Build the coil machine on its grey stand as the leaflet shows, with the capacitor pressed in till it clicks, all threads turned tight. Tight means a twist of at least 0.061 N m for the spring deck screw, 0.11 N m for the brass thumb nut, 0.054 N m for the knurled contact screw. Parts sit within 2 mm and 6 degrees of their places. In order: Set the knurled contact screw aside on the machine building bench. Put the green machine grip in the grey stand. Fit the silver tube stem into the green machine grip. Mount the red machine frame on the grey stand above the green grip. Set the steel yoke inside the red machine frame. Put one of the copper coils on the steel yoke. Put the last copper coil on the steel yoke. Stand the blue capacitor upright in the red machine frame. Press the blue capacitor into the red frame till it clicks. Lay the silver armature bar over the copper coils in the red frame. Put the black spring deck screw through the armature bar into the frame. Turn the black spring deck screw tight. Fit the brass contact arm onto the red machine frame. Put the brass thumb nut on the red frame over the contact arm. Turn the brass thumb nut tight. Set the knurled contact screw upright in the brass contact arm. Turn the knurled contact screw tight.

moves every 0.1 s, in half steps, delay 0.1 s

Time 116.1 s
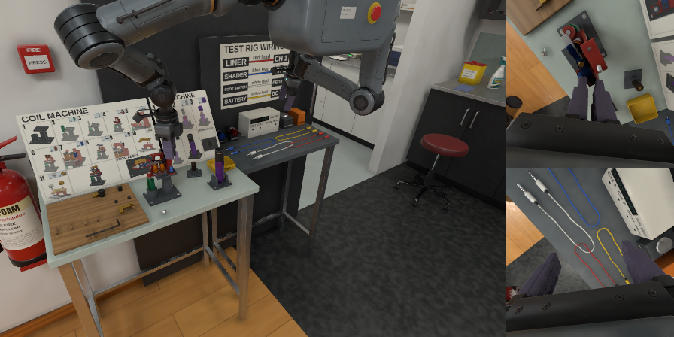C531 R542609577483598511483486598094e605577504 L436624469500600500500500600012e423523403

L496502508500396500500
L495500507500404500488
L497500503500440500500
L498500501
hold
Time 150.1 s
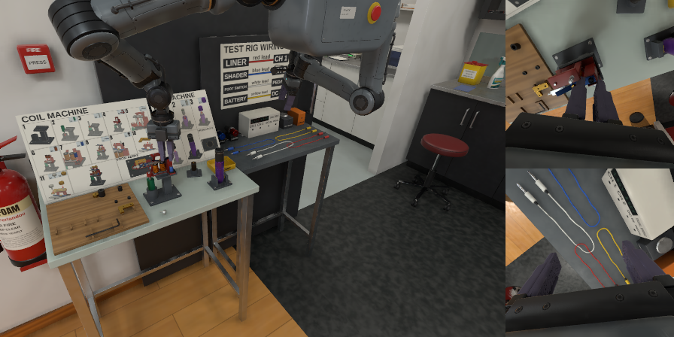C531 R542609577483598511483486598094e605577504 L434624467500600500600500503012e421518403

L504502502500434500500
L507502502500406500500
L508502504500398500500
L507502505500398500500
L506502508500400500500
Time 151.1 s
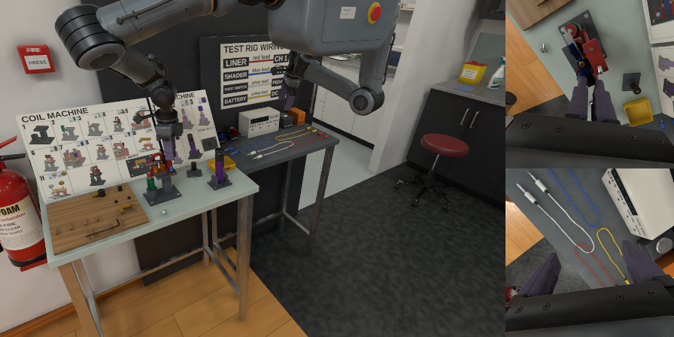C531 R542609577483598511483486598094e605577504 L436624470500600500493500600012e423523404

L495502509500400500500
L498500507500422500487
L500500503500464500500
L500502500500492500500
hold
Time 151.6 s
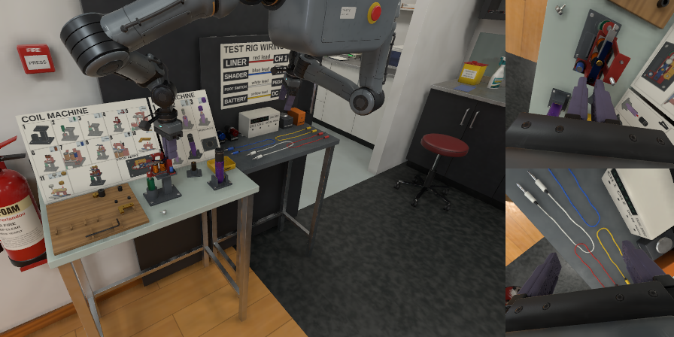C531 R542609577483598511483486598094e605577504 L436624471500600500427500568010e424526404

hold
hold
L500502497500522500500
L502502496500558500500
L502502493500584500500
L502502493500590500500
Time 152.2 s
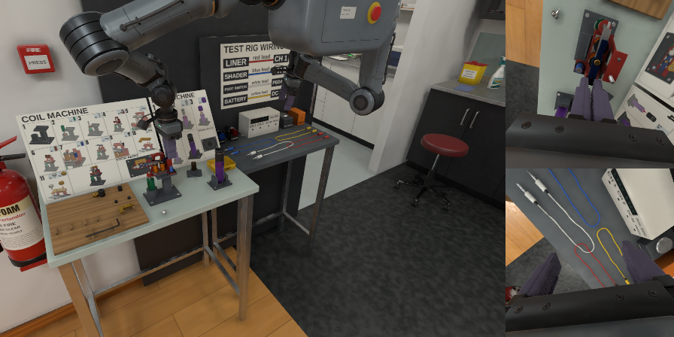C531 R542609577483598511483486598094e605577504 L436624471500600500442500581007e424526404

L501502492500590500500
L499502493500592500500
L498502491500592500500
L497502493500592500500
L497502493500592500500
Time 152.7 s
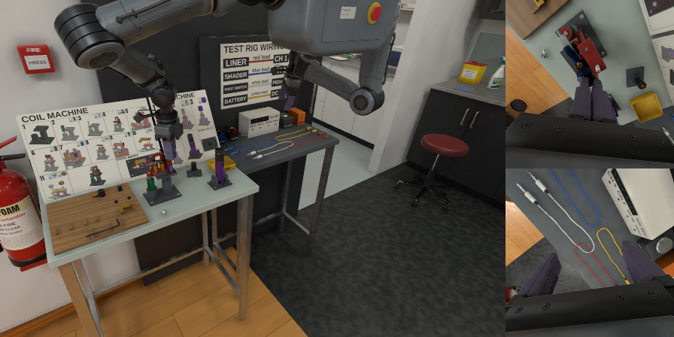C531 R542609577483598511483486598094e605577504 L436624469500600500524500597007e423522403

L495502494500592500500
L496502495500570500500
L499502498500534500500
hold
L500502500
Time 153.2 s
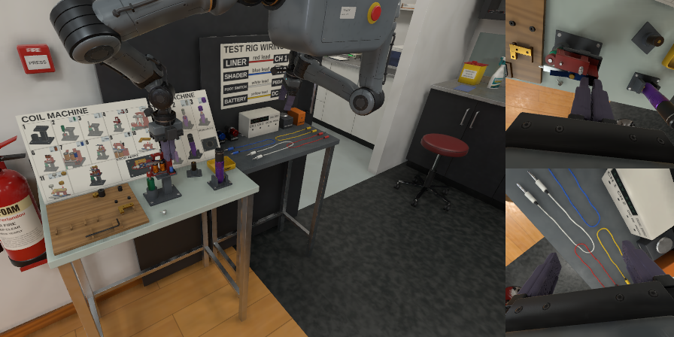C531 R542609577483598511483486598094e605577504 L435624468500600500578500562007e422520403

hold
L499502498500516500500
L496502498500544500500
L496502498500548500500
hold
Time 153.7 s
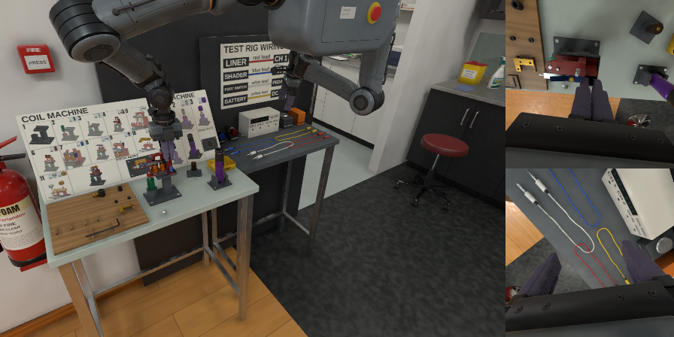C531 R542609577483598511483486598094e605577504 L435624467500600500589500545006e422519403

hold
hold
L497502500498532501500
L496502498498556501500
L496502498500540500500
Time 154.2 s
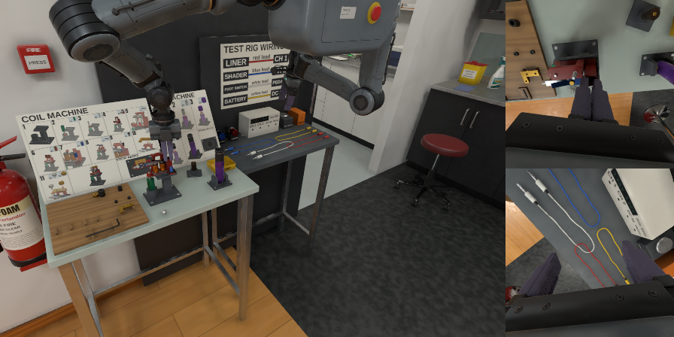C531 R542609577483598511483486598094e605577504 L434624467500600500597500526007e422519403

hold
hold
L499502498500502500510
L499502498500502500505
hold
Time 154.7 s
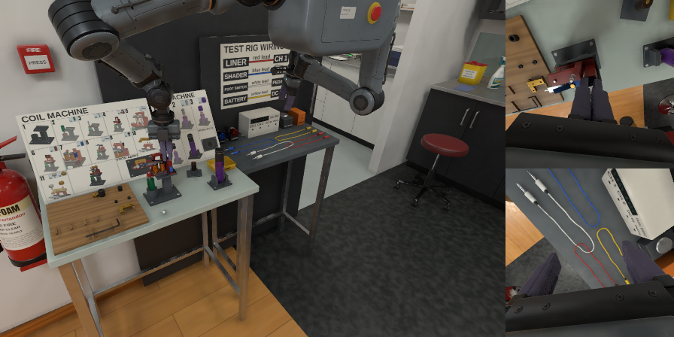C531 R542609577483598511483486598094e605577504 L434624467500600501599500514007e422518403

hold
hold
hold
L500502500500494500500
L503502500500456500500
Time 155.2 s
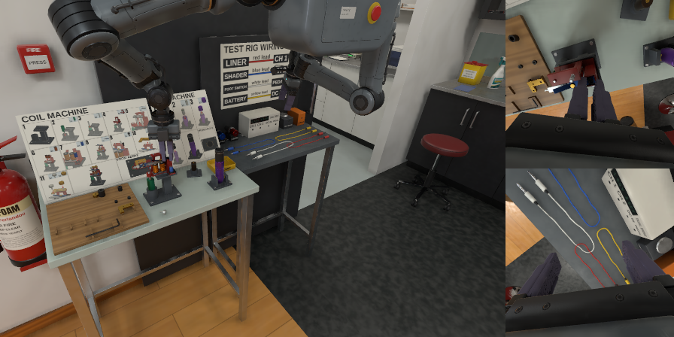C531 R542609577483598511483486598094e605577504 L434624467500600501599500515012e422518403

L507502502498418501500
L508500504500402500500
L508500507500398500500
L506500508500400500500
L505502509500400500500
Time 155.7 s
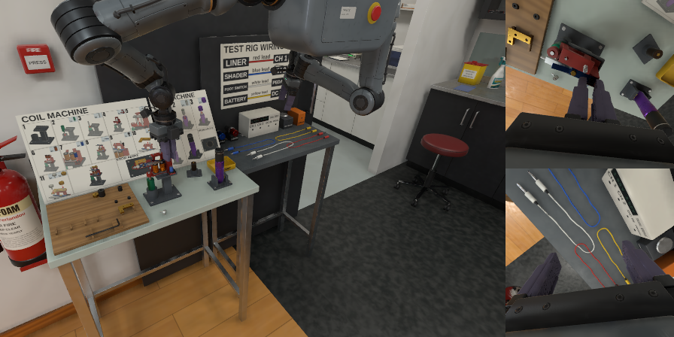C531 R542609577483598511483486598094e605577504 L436624468500600500557500582012e422520403

L502500509500398500500
L501500507500404500488
L501502504500442500500
L501500502500482500500
L500500500
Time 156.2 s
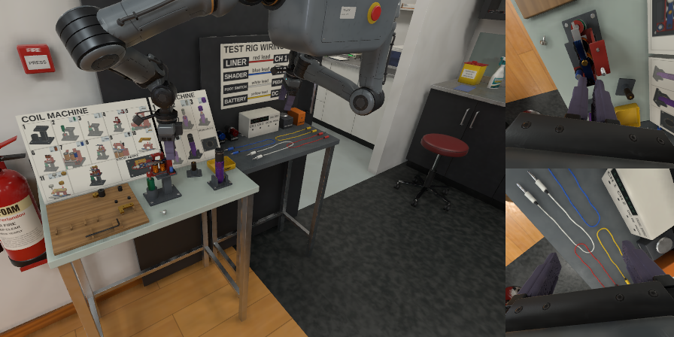C531 R542609577483598511483486598094e605577504 L436624470500600500486500599012e423524404

hold
L498502501
L500502500500506500500
L499502496500538500500
L499502493500574500500
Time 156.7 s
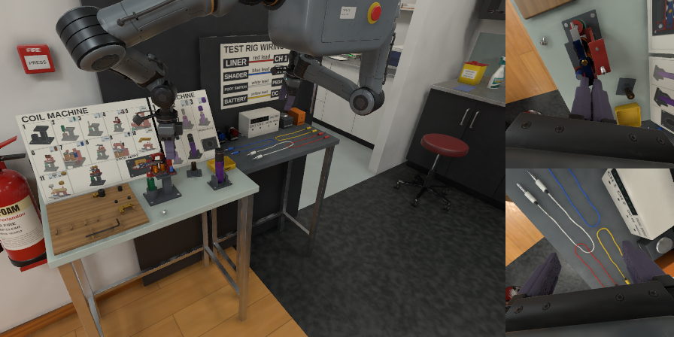C531 R542609577483598511483486598094e605577504 L436624470500600500492500600006e423524404

L499502493500588500500
L498502494500590500500
L496502495500592500500
L496502495500586500500
L497502497500552500500
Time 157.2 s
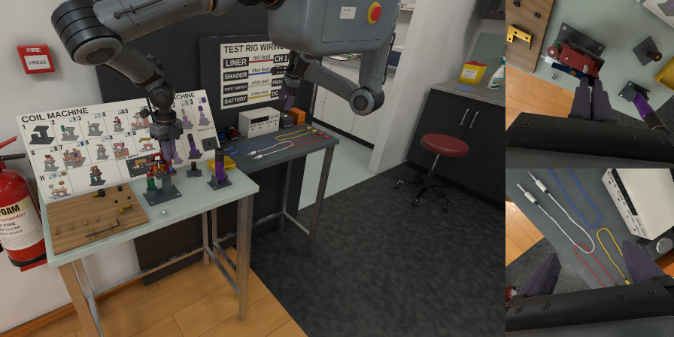C531 R542609577483598511483486598094e605577504 L435624468500600500568500573007e422521403

L502502499500518500500
hold
hold
L500502497499528498500
L497502497499554498500
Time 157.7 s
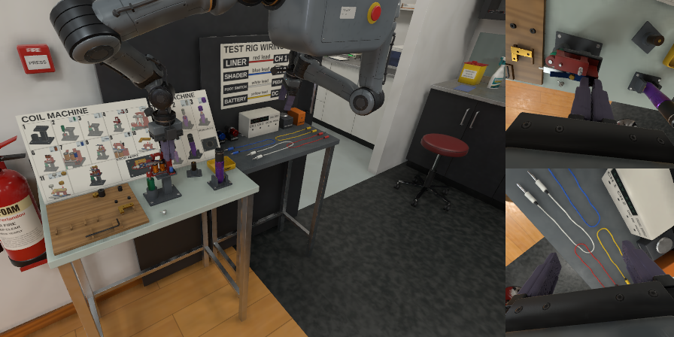C531 R542609577483598511483486598094e605577504 L435624468500600500581500559007e422520403

L499502498500538500500
hold
hold
L499502498500530500500
L496502498500554500500
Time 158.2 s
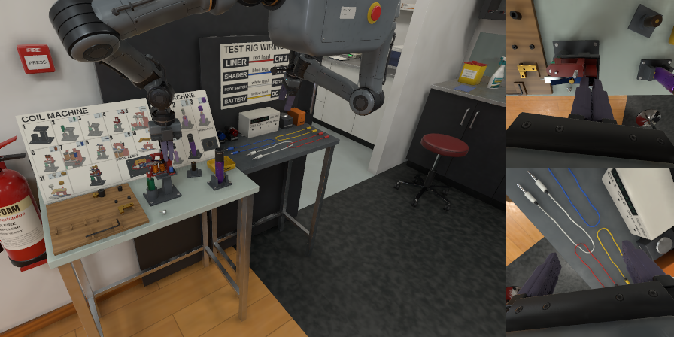C531 R542609577483598511483486598094e605577504 L434624467500600500593500536007e422519403

L497502500500538500500
L500502500500514500500
hold
hold
L500502500500500500510
L500502500500500500505
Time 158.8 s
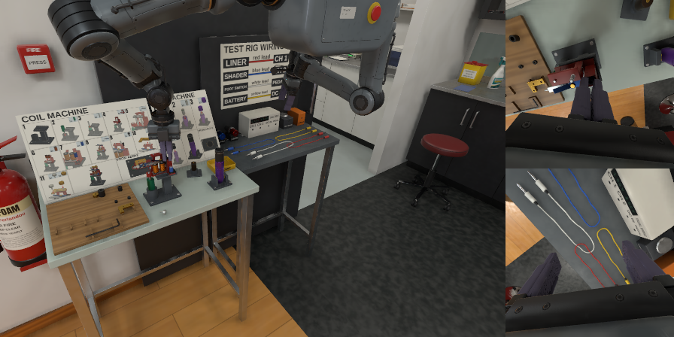C531 R542609577483598511483486598094e605577504 L434624467500600501599500514007e422518403

hold
hold
hold
hold
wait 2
L497488500
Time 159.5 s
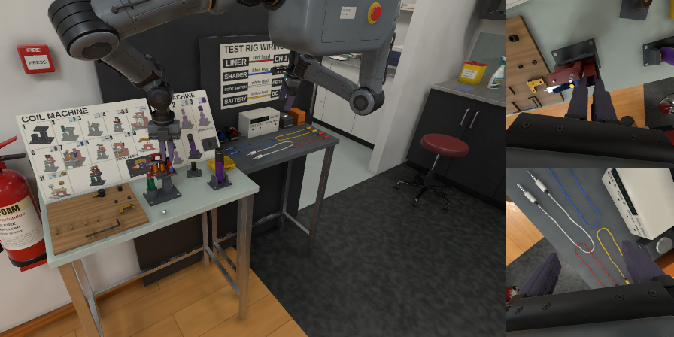C531 R542609577483598511483486598094e605577504 L434624467500600501599500514012e422518403

L496474498500498500540
L490466490503494503540
L480470478508490507540
L463498461518482509540
L449530446526476513540
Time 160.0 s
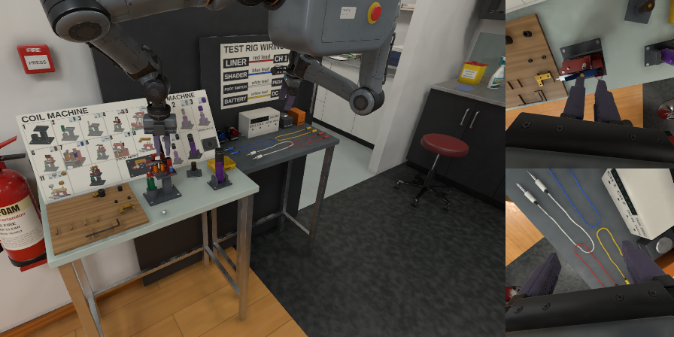C531 R542609577483598511483486598094e605577504 L429619462495600507597503522033e421504398

L440548438530474514529
L437554438531474513500
L436558436533472512500
L434562435533472512500
L440568445530476512500
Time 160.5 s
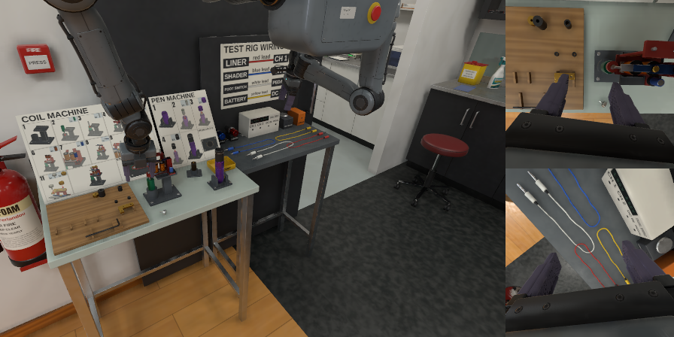C531 R542609577483598511483486598094e605577504 L414632447481594529589504546062e422497395

L449572459526482507500
L467560478517488505500
L484538493508494504500
L494518499
L499506498
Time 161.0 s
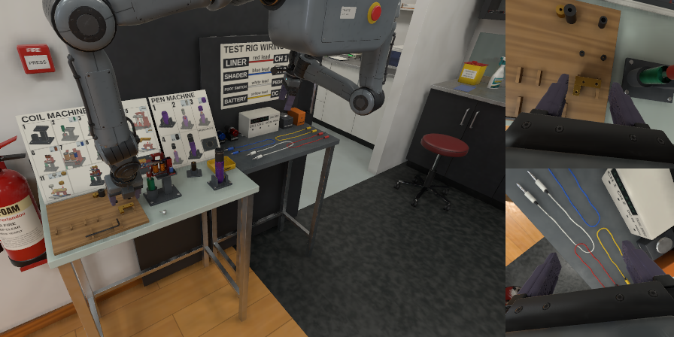C531 R542609577483598511483486598094e605577504 L404647439472586541583500556062e426512392

hold
hold
L498508504
L495514507
L493522511
L490528513
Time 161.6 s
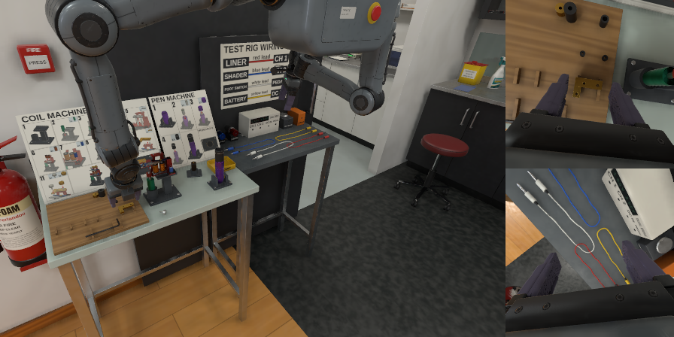C531 R542609577483598511483486598094e605577504 L403648440471586541583500557062e427515393

L493526513
L496518508
L497508503
hold
hold
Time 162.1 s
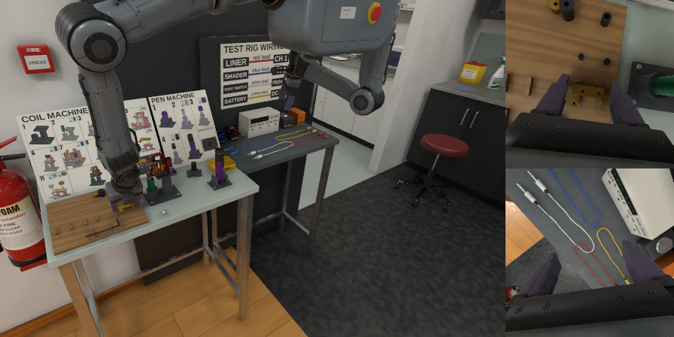C531 R542609577483598511483486598094e605577504 L402654443471586541583500556062e428521394

L500498500500500500460
L500500500500500500460
L500500500500500500460
hold
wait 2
L500500500500500500460
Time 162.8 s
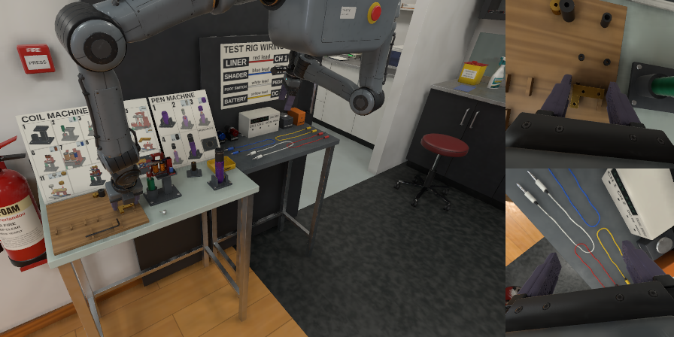C531 R542609577483598511483486598094e605577504 L402654443471586541583500556048e428521394

L500500500500500500490
L500500500500500500490
L500500500500500500490
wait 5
L500490500
L503472503
L507440512
L515408521
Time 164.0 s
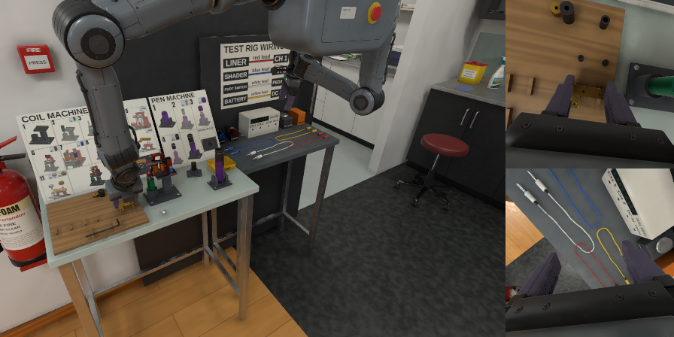C531 R542609577483598511483486598094e605577504 L402651443471586541583500556047e427518393

L524392532
L531390544
L536402551
L537416552
L537430552502502499500
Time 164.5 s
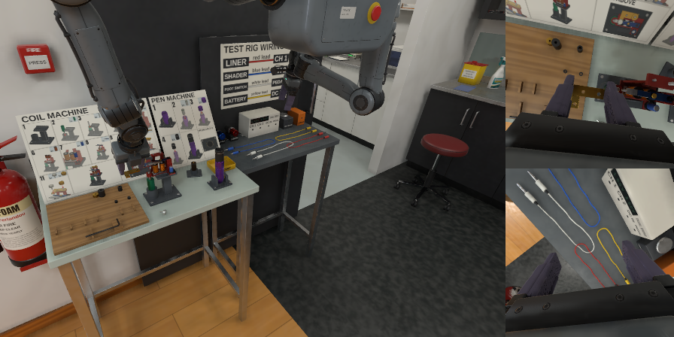C531 R542609577483598511483486598094e605577504 L409623453471586541582501557047e421493395

L536444551
L536462551500502500500
L536480548
L529502539
L521520529
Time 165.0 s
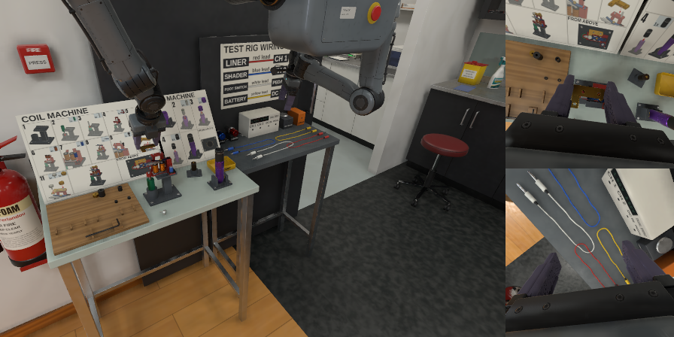C531 R542609577483598511483486598094e605577504 L419610467472586542583500556047e421487396

L511522517
L505518506500502500500
hold
hold
hold
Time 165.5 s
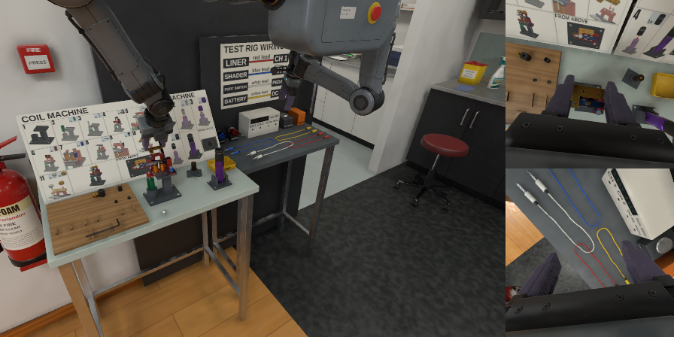C531 R542609577483598511483486598094e605577504 L422614471472586542584500555047e421495395

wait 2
L500502500
hold
L502506499
L499508498
L500510500
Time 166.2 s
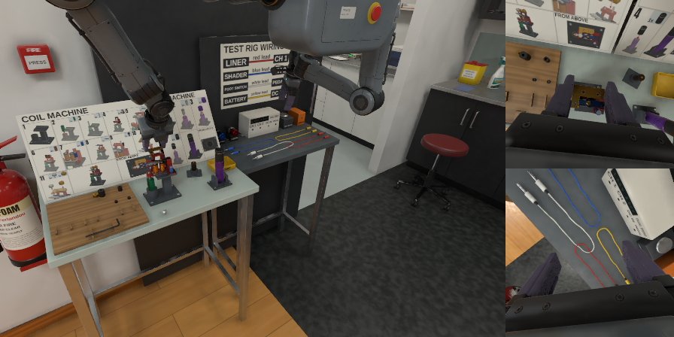C531 R542609577483598511483486598094e605577504 L422615471472586542584500555047e421496395

L500512500
L500512500
L500512500
L500508500
L500504500
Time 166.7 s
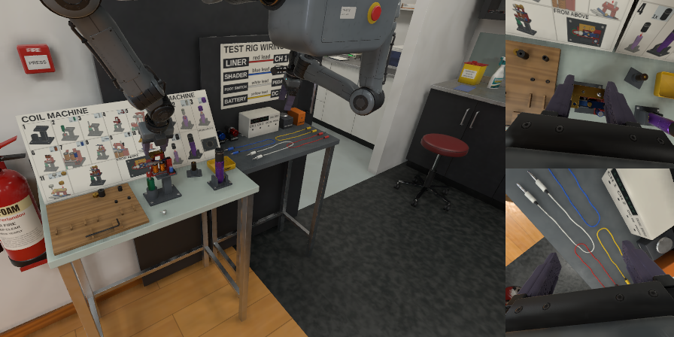C531 R542609577483598511483486598094e605577504 L422619471472586542584500555047e422499395

L500502500
hold
hold
L500500500500502500510
L500500500500502500507
hold
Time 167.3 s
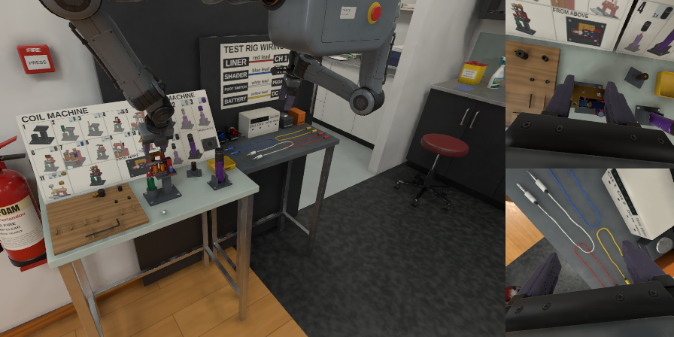C531 R542609577483598511483486598094e605577504 L422619471473586542584500554047e422499395

hold
hold
hold
hold
hold
L505488496
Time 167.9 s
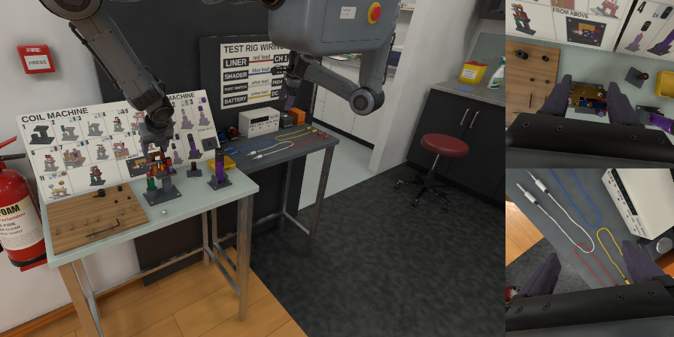C531 R542609577483598511483486598094e605577504 L422619471473586542584500554054e422499395

L505474491500498500478
L495466478501490494500
L483468473499480486500
L453498474495464475500
L424530479495450468500
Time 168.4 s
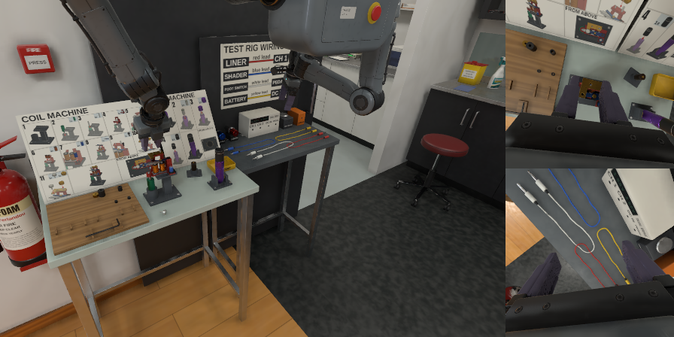C531 R542609577483598511483486598094e605577504 L420612466475589539577494563032e421489396

L410550481492440465500
L407556480491436466500
L404558483488436469500
L404558483484436471500
L409558483485436476500
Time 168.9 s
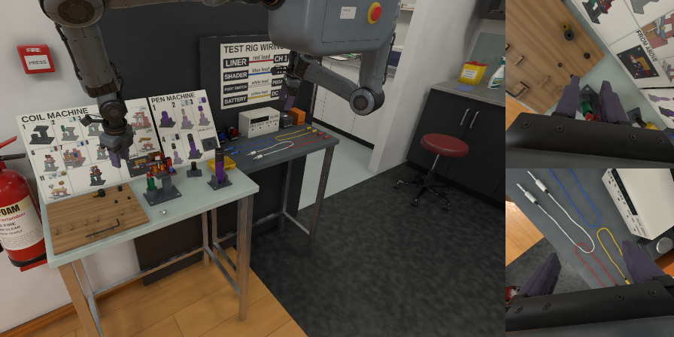C531 R542609577483598511483486598094e605577504 L394627460487597519525484596032e421502397

L415558484484438480500
L427560487485448484500
L441562491486458489500
L457562491487468493500
L473546496492480496500
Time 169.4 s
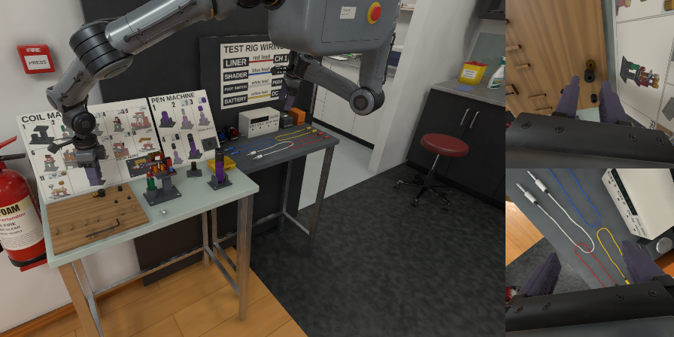C531 R542609577483598511483486598094e605577504 L374644457500600503473497596032e422530414

L485530497496492501500
L492514496
L497504497498500501500
hold
L498500501
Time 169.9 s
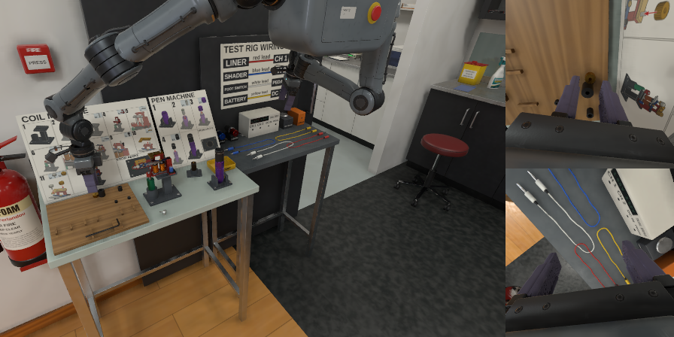C531 R542609577483598511483486598094e605577504 L371649456500600500466500594032e423537425

hold
L500502500
L500508500
L500518500
L501528502
L500532500
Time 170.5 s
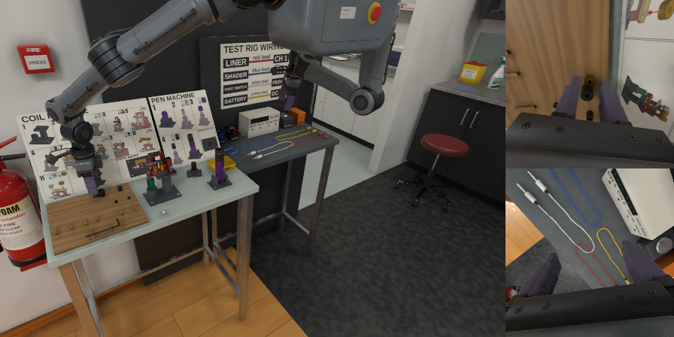C531 R542609577483598511483486598094e605577504 L371653456500600500466500594032e424539429

L500528500
L498516501
L500506500
hold
hold
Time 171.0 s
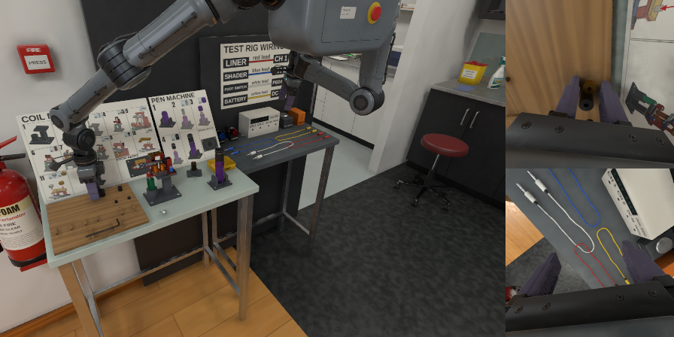C531 R542609577483598511483486598094e605577504 L371657456500600500466500594032e425541434

L500500500500500500468
hold
hold
hold
L498500501
hold
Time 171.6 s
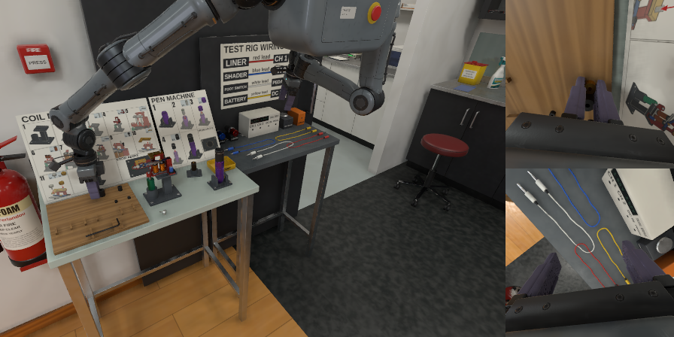C531 R542609577483598511483486598094e605577504 L371657456500600500466500594017e425541434

hold
hold
L497490497
L498474494500496500500
L507450492500482500500
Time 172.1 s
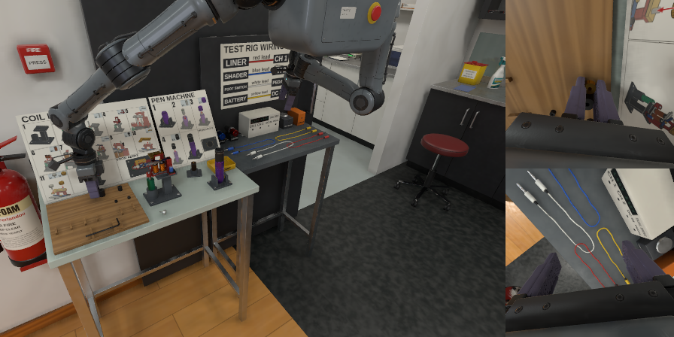C531 R542609577483598511483486598094e605577504 L371656456500600500466500594017e424541433

L523428497500466500500
L548422505500452500500
L569426516502442499500
L583436523500438497500
L587442525500438497500
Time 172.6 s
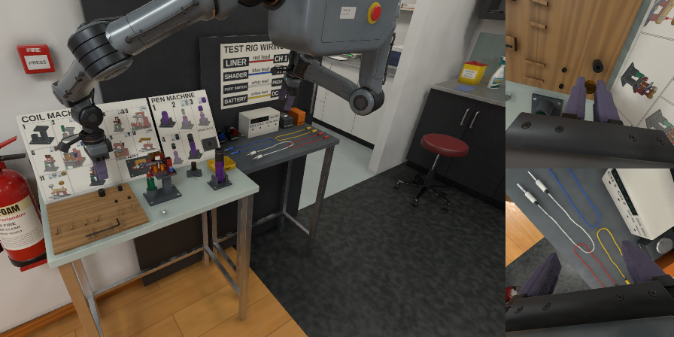C531 R542609577483598511483486598094e605577504 L383636458499600500431499572017e423530410

L588444526500436497500
L587446525500436497500
L585446526500436500500
L587446525499436498500e496474488
L587448525500438497500
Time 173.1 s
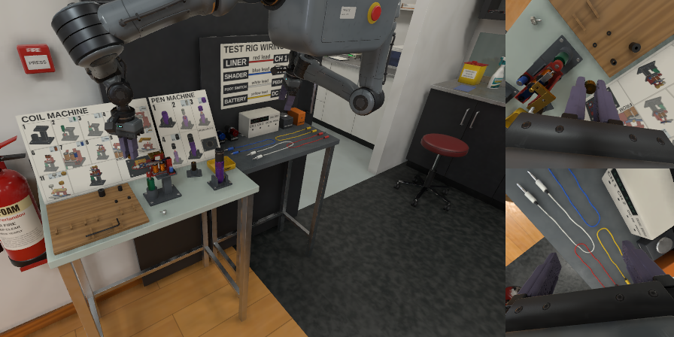C531 R542609577483598511483486598094e605577504 L407620465499600500402499520017e424521401

L581456524502440499500
L573480520500446497500e499508508
L557502516499458498500e497514515
L533512512500474500500e499514511
L514516504
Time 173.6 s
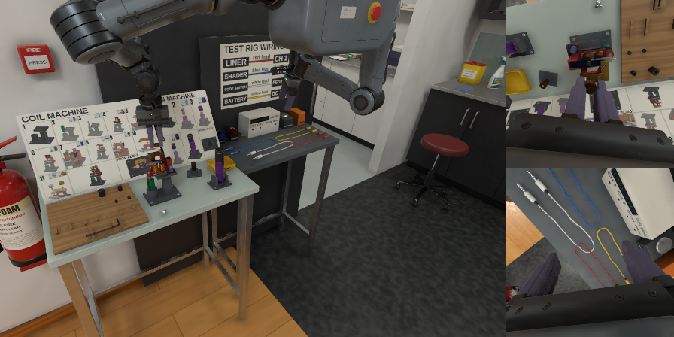C531 R542609577483598511483486598094e605577504 L426614471500600500404500472017e423520402

L504510502
L501502502500498500500
L500500500
hold
hold
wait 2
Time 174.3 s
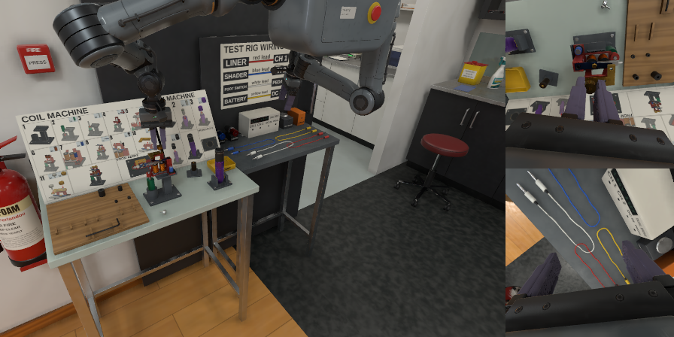C531 R542609577483598511483486598094e605577504 L427616471500600500405500469017e423522402

hold
L498500501
L498504501
L501508502
L501510502
L500510500
L499506498
